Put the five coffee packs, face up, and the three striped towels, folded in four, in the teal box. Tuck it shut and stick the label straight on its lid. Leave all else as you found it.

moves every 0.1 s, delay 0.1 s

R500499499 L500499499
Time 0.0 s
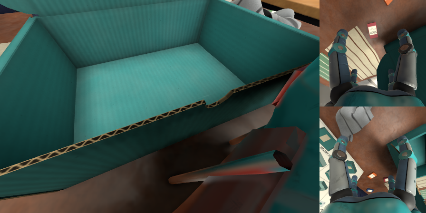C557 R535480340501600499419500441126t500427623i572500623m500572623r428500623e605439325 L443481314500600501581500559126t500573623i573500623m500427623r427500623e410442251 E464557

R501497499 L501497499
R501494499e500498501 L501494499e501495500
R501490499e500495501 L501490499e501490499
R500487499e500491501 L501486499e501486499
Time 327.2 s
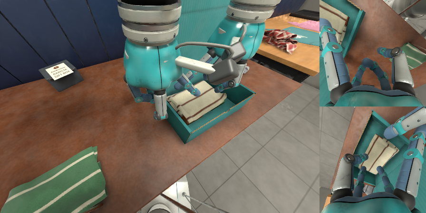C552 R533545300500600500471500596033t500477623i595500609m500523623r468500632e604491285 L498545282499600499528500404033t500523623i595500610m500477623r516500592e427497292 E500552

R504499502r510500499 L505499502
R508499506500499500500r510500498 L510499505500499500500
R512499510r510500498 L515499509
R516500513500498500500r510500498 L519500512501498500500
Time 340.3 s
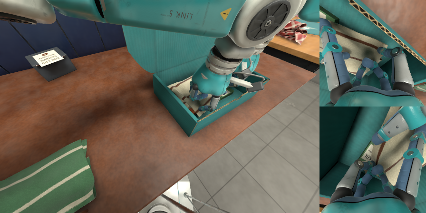C552 R559567321499600501466499594006t500499619i595500609m500519625r516500591e615495277 L530564301495599509534510407032t500523623i595500610m500477623r516500592e462498285 E500552

hold
hold
hold
hold
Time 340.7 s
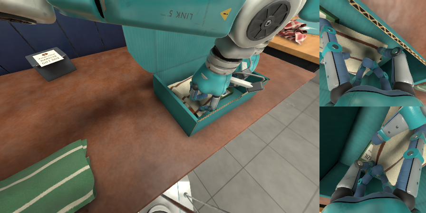C552 R559567321499600501466499594006t500499620i595500609m500519625r516500591e615495277 L530564301495599509534510407032t500523623i595500610m500477623r516500592e462498285 E500552

hold
hold
hold
hold
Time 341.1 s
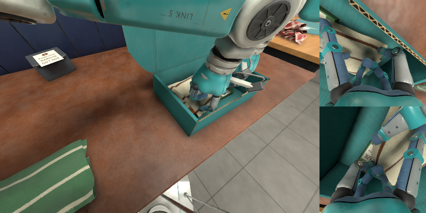C552 R559567321499600501466499594006t500499620i595500609m500519625r516500591e615495277 L530564301495599509534510407032t500523623i595500610m500477623r516500592e462498285 E500552

L500499500
L500500500
Rm500491496 L500501499
L499502499e500495502
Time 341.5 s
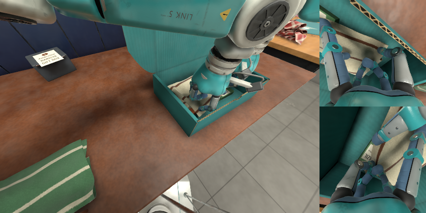C552 R559567321499600501466499594006t500499620i595500609m500519625r516500591e615495277 L530564301495599509534510407032t500523623i595500610m500477623r516500592e462498285 E500552

L499501500
Rm500491496 L500501501
L500502499
L500501499
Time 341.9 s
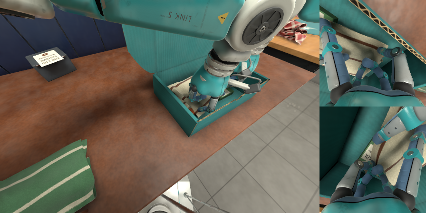C552 R559568321499600501466499594005t500499620i595500609m500518625r516500591e615495277 L530566301495599509534510407032t500523623i595500610m500477623r516500592e463497285 E500552

L500501500
L500501500
L500501499
hold
